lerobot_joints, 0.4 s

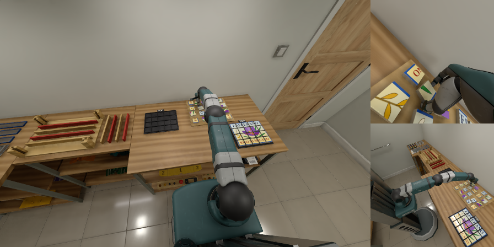R joints 6 81 34 28 -7, 850 -69 28, 1 -8 -100, 100 0 1, 26, tips 15 18 124, 15 74 125, 6 43 68. Torso joints 650. Base. Head -8 51. Camera 16 162 796, 62 -9 -78, -14 -99 0
{"j1.pos": 5.8, "j2.pos": 80.9, "j3.pos": 33.7, "j4.pos": 27.8, "j5.pos": -7.2, "grip.pos": 27, "thumb_x.pos": 15.1, "thumb_y.pos": 18.0, "thumb_z.pos": 124.0, "index_x.pos": 15.2, "index_y.pos": 73.8, "index_z.pos": 125.1, "middle_x.pos": 6.2, "middle_y.pos": 43.3, "middle_z.pos": 67.8, "t1.pos": 649.7, "forward.pos": 0.0, "left.pos": 0.0, "turn_left.pos": 0.0, "pan.pos": -8.1, "tilt.pos": 51.0}

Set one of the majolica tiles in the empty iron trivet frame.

{"j1.pos": 7.1, "j2.pos": 75.6, "j3.pos": 45.1, "j4.pos": 20.6, "j5.pos": 19.8, "grip.pos": 11, "thumb_x.pos": 16.2, "thumb_y.pos": 28.7, "thumb_z.pos": 122.4, "index_x.pos": 16.2, "index_y.pos": 63.3, "index_z.pos": 123.4, "middle_x.pos": 6.3, "middle_y.pos": 43.3, "middle_z.pos": 63.8, "t1.pos": 649.8, "forward.pos": 0.0, "left.pos": 0.0, "turn_left.pos": 0.0, "pan.pos": -8.1, "tilt.pos": 51.0}
